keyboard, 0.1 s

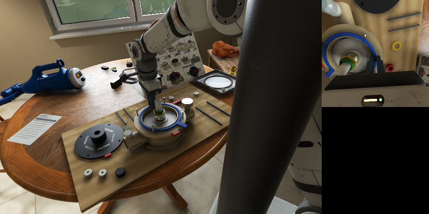R -77 412 617, -2 100 3, -44 -3 90, 8. Base. Camera 529, -6 57 82, 100 10 0

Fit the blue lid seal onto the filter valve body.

> z15
